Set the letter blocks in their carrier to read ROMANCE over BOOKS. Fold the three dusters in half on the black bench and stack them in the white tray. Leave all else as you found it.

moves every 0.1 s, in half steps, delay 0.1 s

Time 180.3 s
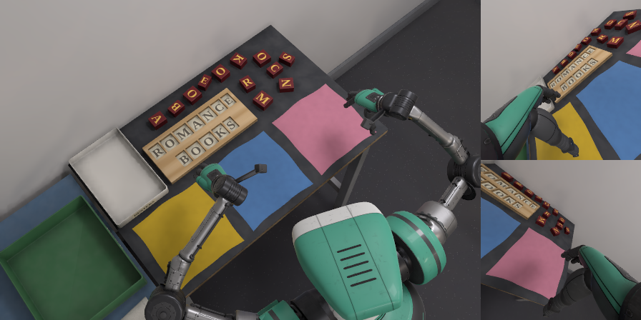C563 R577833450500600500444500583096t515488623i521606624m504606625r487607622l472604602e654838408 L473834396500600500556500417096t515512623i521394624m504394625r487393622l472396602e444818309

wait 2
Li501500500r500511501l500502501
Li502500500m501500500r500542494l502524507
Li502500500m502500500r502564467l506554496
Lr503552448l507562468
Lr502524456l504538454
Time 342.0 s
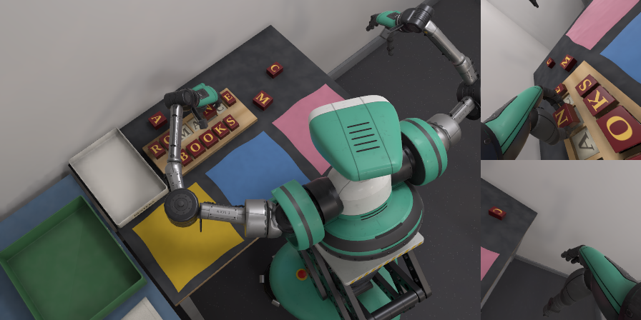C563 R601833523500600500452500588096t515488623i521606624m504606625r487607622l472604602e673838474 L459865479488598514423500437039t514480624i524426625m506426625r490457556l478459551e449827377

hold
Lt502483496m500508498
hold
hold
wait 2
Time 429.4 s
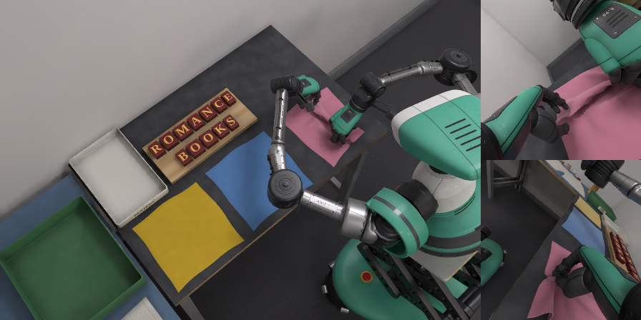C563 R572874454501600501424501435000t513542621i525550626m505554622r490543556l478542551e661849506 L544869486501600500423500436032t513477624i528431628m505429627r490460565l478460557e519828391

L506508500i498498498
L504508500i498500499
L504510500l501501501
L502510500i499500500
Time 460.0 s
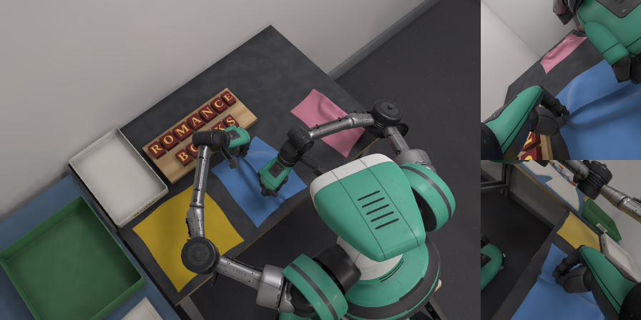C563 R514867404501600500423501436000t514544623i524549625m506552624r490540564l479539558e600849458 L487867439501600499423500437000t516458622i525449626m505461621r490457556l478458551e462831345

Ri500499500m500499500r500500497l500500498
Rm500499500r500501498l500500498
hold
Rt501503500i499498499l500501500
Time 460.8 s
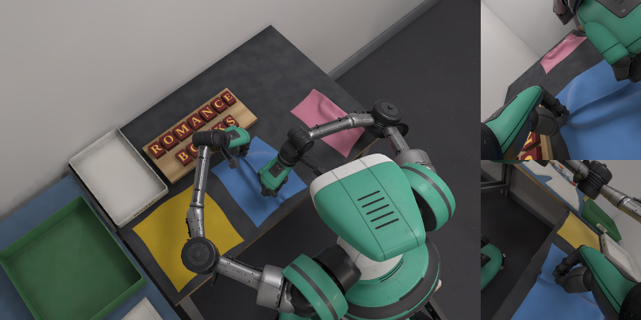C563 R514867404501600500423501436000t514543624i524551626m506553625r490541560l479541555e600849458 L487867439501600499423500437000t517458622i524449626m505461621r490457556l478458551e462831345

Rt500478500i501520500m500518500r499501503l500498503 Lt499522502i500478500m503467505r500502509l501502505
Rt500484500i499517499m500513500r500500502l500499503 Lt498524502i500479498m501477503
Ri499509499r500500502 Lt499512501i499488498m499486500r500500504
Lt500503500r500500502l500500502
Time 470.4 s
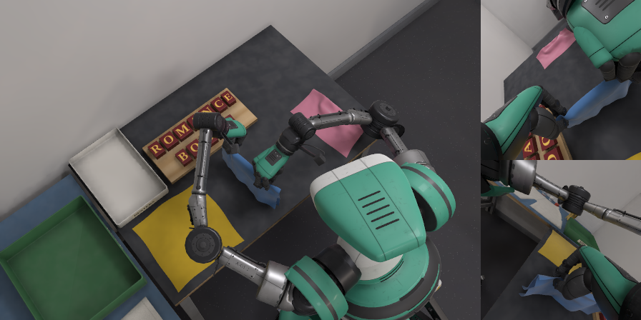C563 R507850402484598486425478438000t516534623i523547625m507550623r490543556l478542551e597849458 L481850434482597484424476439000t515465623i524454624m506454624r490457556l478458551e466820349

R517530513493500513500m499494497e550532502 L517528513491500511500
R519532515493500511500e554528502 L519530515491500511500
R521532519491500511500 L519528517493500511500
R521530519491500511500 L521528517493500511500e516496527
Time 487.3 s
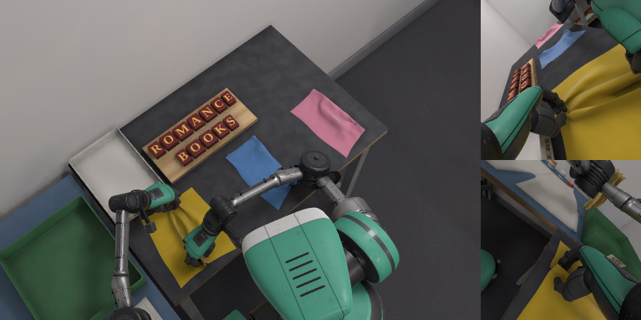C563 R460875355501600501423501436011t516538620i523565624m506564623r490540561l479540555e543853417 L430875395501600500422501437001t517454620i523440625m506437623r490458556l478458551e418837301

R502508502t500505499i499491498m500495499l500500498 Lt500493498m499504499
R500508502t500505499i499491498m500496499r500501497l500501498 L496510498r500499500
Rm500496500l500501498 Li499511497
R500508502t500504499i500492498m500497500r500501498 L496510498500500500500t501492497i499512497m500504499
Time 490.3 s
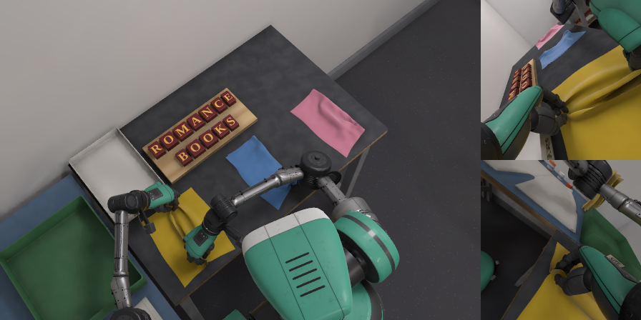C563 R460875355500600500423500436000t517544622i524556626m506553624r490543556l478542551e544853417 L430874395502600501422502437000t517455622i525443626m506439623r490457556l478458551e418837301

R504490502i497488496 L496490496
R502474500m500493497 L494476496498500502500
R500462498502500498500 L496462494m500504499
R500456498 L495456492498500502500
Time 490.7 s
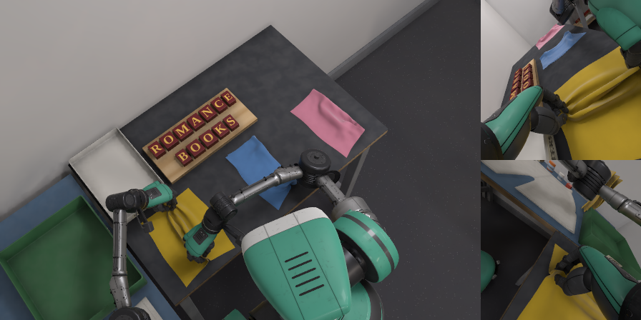C563 R460871356501600500423501436000t516544622i524555626m506553624r490543556l478542551e543852417 L429871394501600500422500437000t517455622i525444626m506441623r490457556l478458551e418836301

R498456498i497488495m500493496 L493454492
R496456496498500502500 L491454493496500502500
R493456492496500502500 L491456493496500504500
R491456491496500504500t501513495 L491458491496500506500
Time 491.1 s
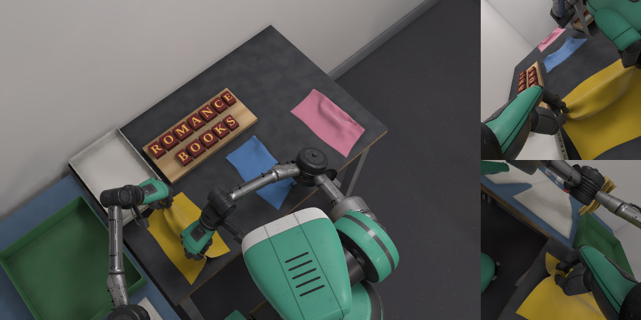C563 R459861355501600500423501436000t516544622i523555626m507553624r490543556l478542551e540847417 L427861392499600498422498437000t517455622i525444626m506442623r490457556l478458551e418832301

R489458491494500506500 L489458489494500506500
R487460491493500509500 L489458489492500507500e503468510
R487462489493500509500 L489458491493500509500
R489468491493500509500m499492496 L487466491493500511500
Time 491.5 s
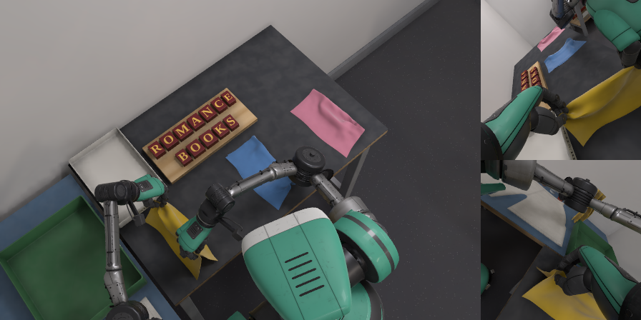C563 R457853353496600496423494436000t517544622i523555626m507553624r490543556l478542551e537845416 L425852390494600494423491437000t517455622i525444626m506442623r490457556l478458551e418827302

R489476493493500509500 L489474491493500509500
R493486492494500506500 L491484493492500507500
R496492494496500506500 L496492494494500506500
R496496496 L498496496
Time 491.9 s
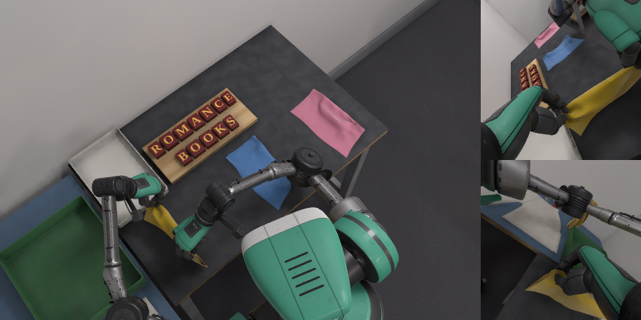C563 R454848351490599491424487436000t516544622i523555626m506553624r490543556l478542551e536844416 L422847388488599489423484438000t517455622i525444626m506442623r490457556l478458551e419823304

R498498498498500502500 L498498498498500502500
L498498500
hold
hold
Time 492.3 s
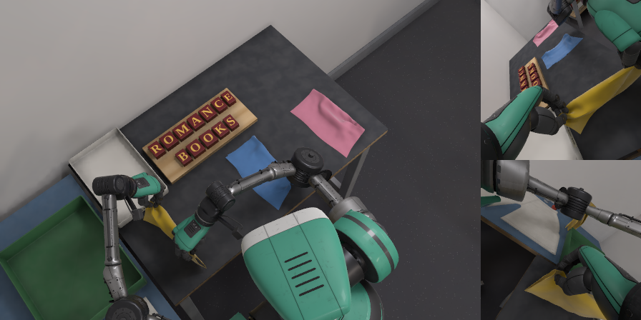C563 R454847350489599490424485437000t516544622i523555626m506553624r490543556l478542551e536845415 L422846388487598488424482438000t517455622i525444626m506442623r490457556l478458551e419822305

hold
hold
hold
hold
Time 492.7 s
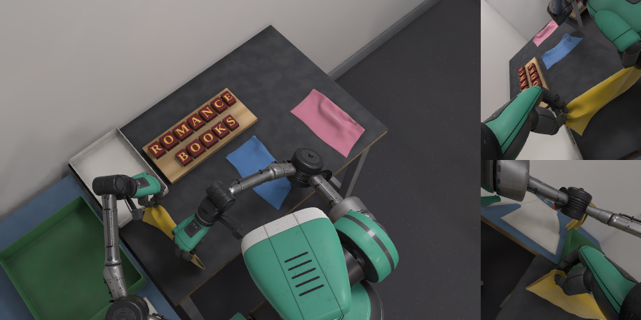C563 R454847350489599490424485437000t516544622i523555626m506553624r490543556l478542551e536845415 L422846388487598488424482438000t517455622i525444626m506442623r490457556l478458551e420822305

hold
hold
hold
hold
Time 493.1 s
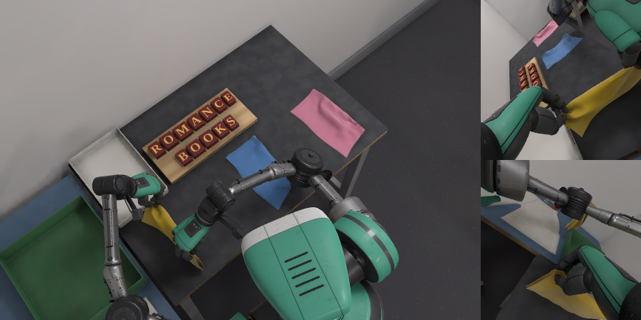C563 R454848350489599490424485437000t516544622i523555626m506553624r490543556l478542551e536845415 L422846388487598488424482438000t517455622i525444626m506442623r490457556l478458551e420822305

hold
R502504502498500502500 L502504500498500502500
R504510504496500504500 L506512502496500504500
R509518507494500506500e527520510 L509520507494500506500
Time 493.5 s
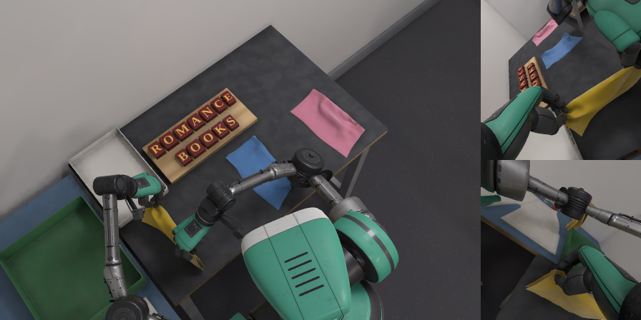C563 R454848351488599489424484437000t516544622i523555626m506553624r490543556l478542551e536846416 L422847388486598487424481438000t517455622i525444626m506442623r490457556l478458551e420822305

R511524509493500509500 L511524509493500509500
R513528511493500511500 L515526509493502511500
R515530513491502511500 L515530511493502513500
R517530513491502511500 L515528513491500511500t501488495
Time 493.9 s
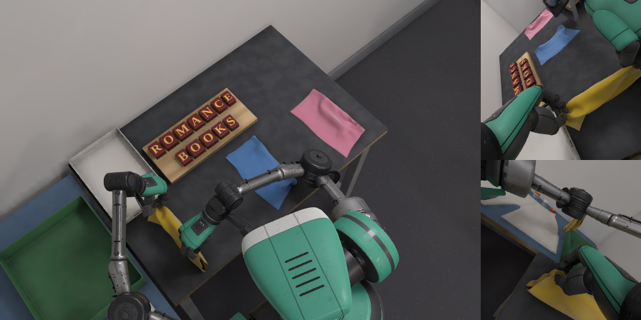C563 R456853352481597484426475438000t516543622i523555626m506553624r490543556l478542551e543852418 L424853390479596482425472440000t517455622i525444626m506442623r490457556l478458551e420822307

R517532515491500511500 L517528515491500511500
R519532517493500511500 L519530515493500511500
R521530517493500511500 L521530517493500511500
R521530519493500509500 L521530517491500511500
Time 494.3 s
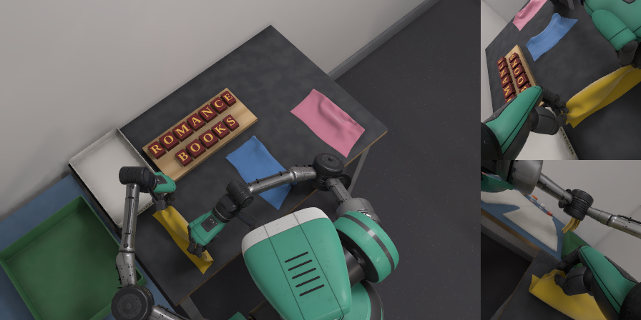C563 R460860355473594478428465440000t516543622i523555626m506553624r490543556l478542551e554860419 L428859393471593476428462442000t516455622i525444626m506442623r490457556l478458551e422823312

R502498500500500500500 L502498500500500500500
hold
hold
R500500502
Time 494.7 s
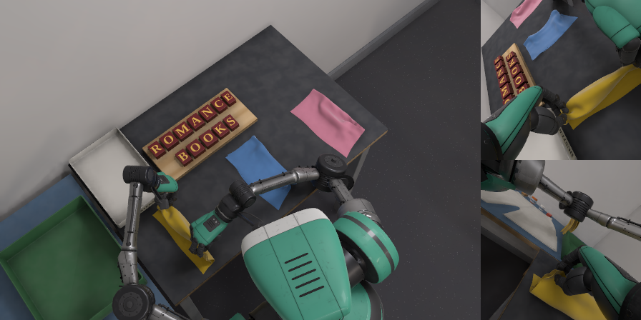C563 R460860355472593478429464440000t516543622i523555626m506553624r490543556l478542551e556862419 L428860393470592475428461442000t516455622i525444626m506442623r490457556l478458551e422823313

hold
hold
hold
hold
hold
L500500502
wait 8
Re502492504
R500498500e507468516
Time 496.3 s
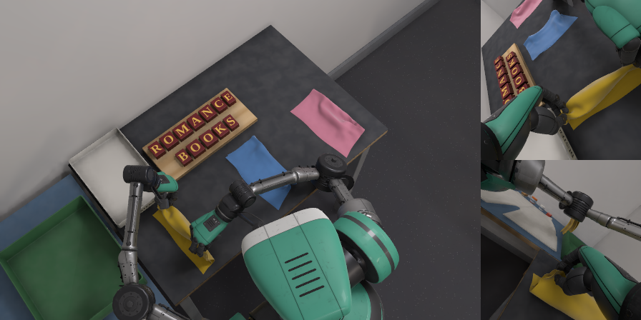C563 R460860355472593477429464440000t516543622i523555626m506553624r490543556l478542551e556862419 L428860393471592475428461442000t516455622i525444626m506442623r490457556l478458551e423824313

R500496498e514444525
Re516434525
R500496498e516434521
R500496498e513436517
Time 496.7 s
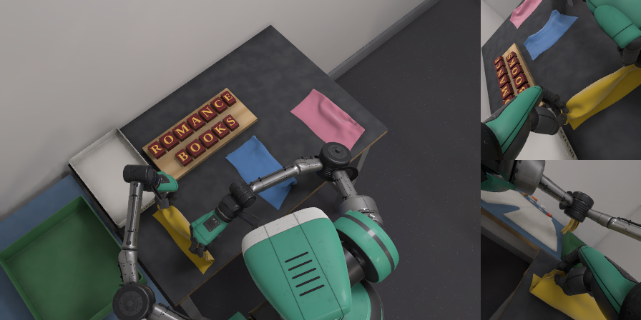C563 R460860355472593478429464440000t516543622i523555626m506553624r490543556l478542551e559852423 L428860393470592475428461442000t516455622i525444626m506442623r490457556l478458551e423823313

Re511436513
Re511444509
R500498500500500502500
hold
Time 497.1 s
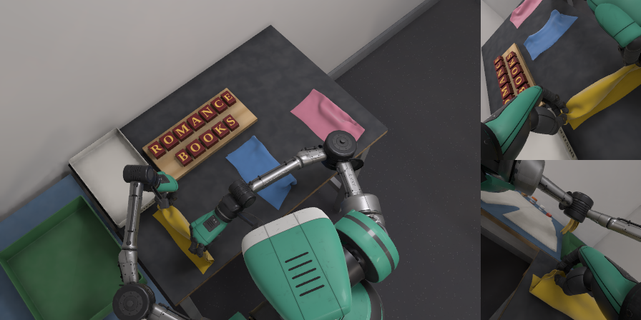C563 R460860356472593478428464440000t516543622i523555626m506553624r490543556l478542551e561838426 L428860393470592475428461442000t516455622i525444626m506442623r490457556l478458551e423823313

hold
hold
hold
hold
R506504504498500500500 L506502504498500502500
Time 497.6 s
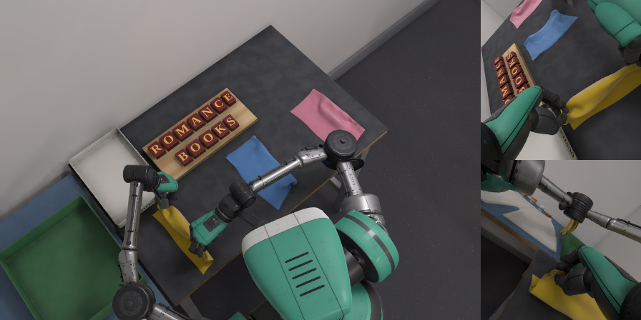C563 R460860356471593478429464440000t516543622i523555626m506553624r490543556l478542551e561838426 L428860393470592475428461442000t516455622i525444626m506442623r490457556l478458551e423823313

R513508509496500502500 L513506509498500504500
R521512519494500504500 L521510517496500504500
R526516522494498506500e546518505 L527514520494500506500
R528520524494500506500 L530518522495500508500
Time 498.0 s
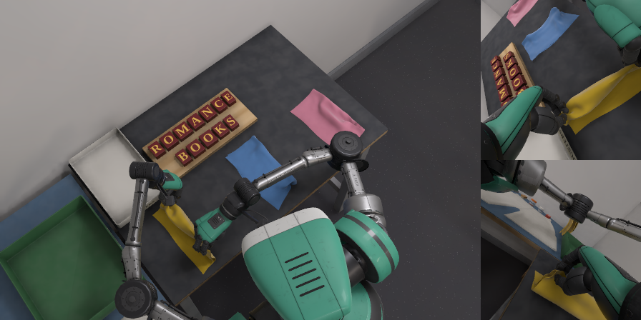C563 R463862358469592474430460441000t516543622i523555626m506553624r490543556l478542551e566840426 L431861395468591473429458443000t516455622i525444626m506442623r490457556l478458551e424823316

R530524524494500506500 L530518522495500508500
R530524524494500506500 L530522522494500506500
R528524524494500506500 L527524520496500506500
R524524522494500506500 L525522518496500506500
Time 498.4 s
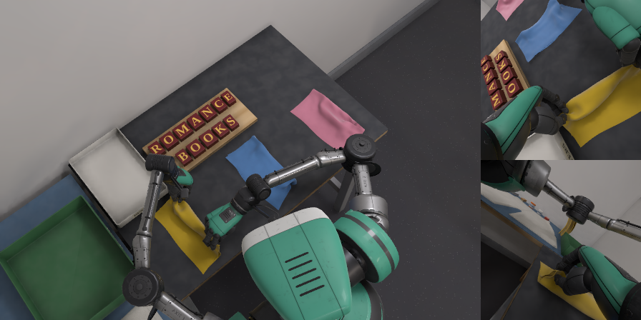C563 R469867363465589470432454443000t516543622i523555626m506553624r490543556l478542551e577845426 L437866400463587469432452445000t516455622i525444626m506442623r490457556l478458551e427824323

R519522517494500504500 L521518517496500506500t501488495
R515516513496500502500 L515514513496500504500
R511512509498500502500 L511510507498500502500
R506508506 L506506504
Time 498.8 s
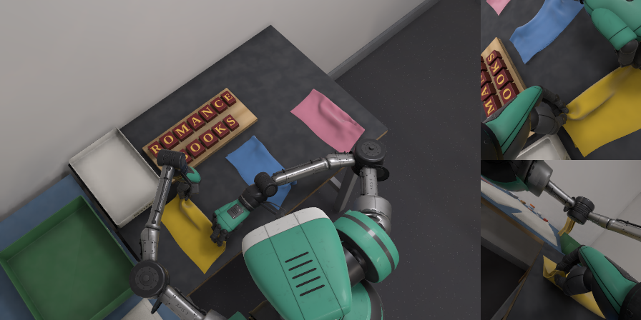C563 R473871366462586467434449445000t516543622i523555626m506553624r490543556l478542551e585850424 L441870403460585466434447447000t516455622i525444626m506442623r490457556l478458551e431825328

R504504504 L504502502
Le500492500
hold
hold
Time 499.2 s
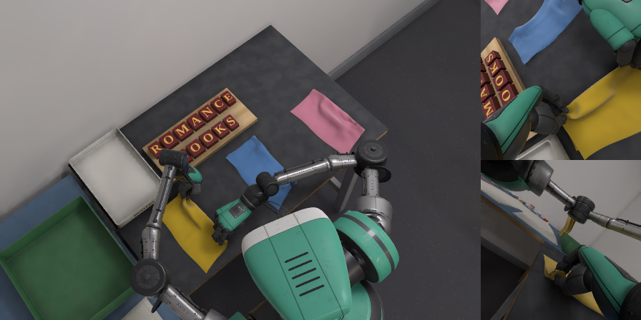C563 R474872367461586467434449445000t516543622i523555626m506553624r490543556l478542551e587851424 L442870404459585466434447447000t516455622i525444626m506442623r490457556l478458551e431824328

hold
R504500502500500502500 L504500504498500502500
R508500503498500502500 L511500507
R511500507496500502500 L515500511498500502500
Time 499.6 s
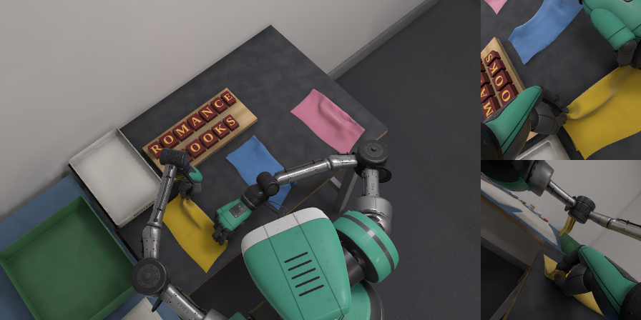C563 R474872367461586467434449445000t516543622i523555626m506553624r490543556l478542551e587851424 L443870404459584466434447447000t516455622i525444626m506442623r490457556l478458551e432824329

R513500511496500504500e520498495 L517500515498500502500
R513502511 L519500515
R513502509498500502500 L517500513498500502500
R511500507498500502500 L513502509
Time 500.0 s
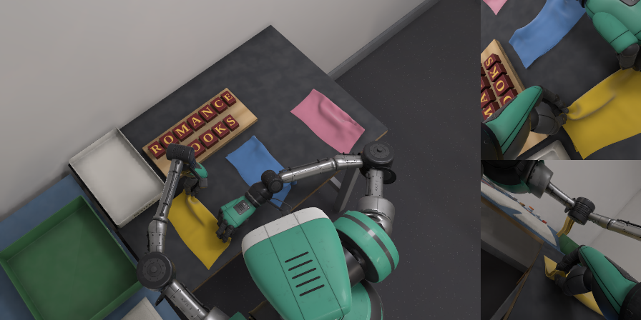C563 R477872369459584465435446446000t516543622i523555626m506553624r490543556l478542551e591851423 L446870407458584465435445448000t516455622i525444626m506442623r490457556l478458551e435824332

R506500506 L509500507
R504500502 L506500504
R502500502 L504500502
hold
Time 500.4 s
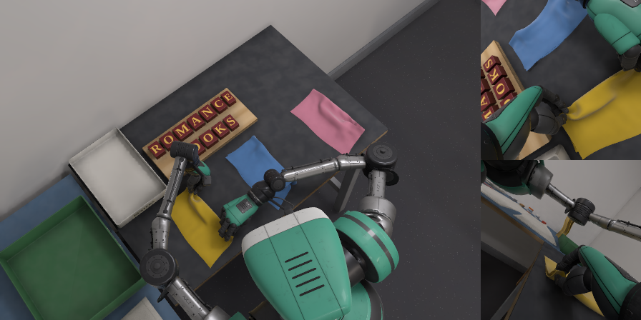C563 R478872370458583464436445447000t516543622i523555626m506553624r490543556l478542551e594851422 L448871409457583464435444448000t516455622i525444626m506442623r490457556l478458551e437824335

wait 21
Li496512496
Rt500507497i499494497m500498498r500500501l500500501 Lt500495498i497506498m500500499r500501501l500500501
Rt499490501i500508500m500511501r500498506 Lt499511502i499493500m500491502r500502503l500501503
Rt499476502i500519500m500521501r500498505l501498505 Lt499525502i500483499m500483502r500504507l501502507
